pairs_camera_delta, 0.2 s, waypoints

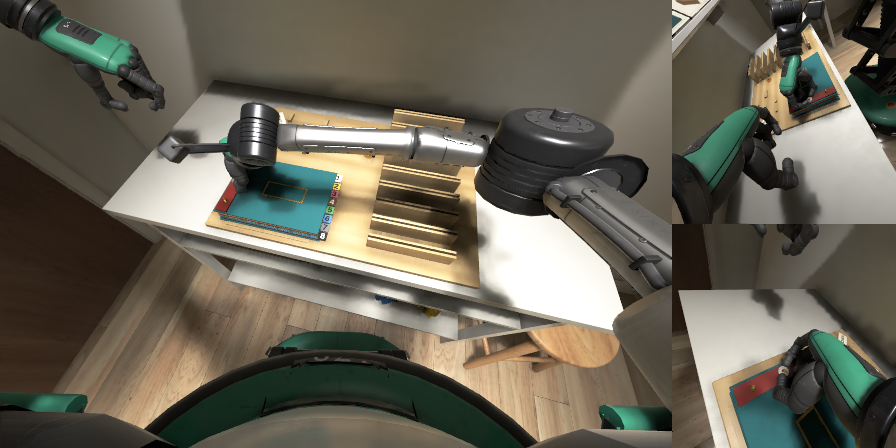R -211 -90 511, -26 55 80, -43 -80 41, 5, tips 17 31 107, 18 59 109, 7 44 68, -10 42 60, -21 41 55. L -355 -207 444, 0 50 87, -100 1 -1, 25, tips 16 -19 107, 16 -74 108, 7 -43 74, -10 -40 66, -21 -39 59. Base. Head 1 52. Camera 447, 0 -49 -87

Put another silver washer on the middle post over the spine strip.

R: position x=+0 y=+0 z=+0 grip=+1 thumb thumb_x=+0 thumb_y=-1 thumb_z=+0 index index_x=+0 index_y=+1 index_z=+0 middle middle_x=+0 middle_y=+0 middle_z=+0 ring ring_x=+0 ring_y=+0 ring_z=+0 little little_x=+0 little_y=+0 little_z=+0 | L: position x=+0 y=+0 z=+0 grip=+1 thumb thumb_x=+1 thumb_y=+1 thumb_z=+1 index index_x=+1 index_y=+0 index_z=+0 middle middle_x=+0 middle_y=+0 middle_z=+0 ring ring_x=+0 ring_y=+0 ring_z=+0 little little_x=+0 little_y=+0 little_z=+0 | base forward=+0 left=+0 turn_left=+0.0 | head pan=+0.1 tilt=-0.1
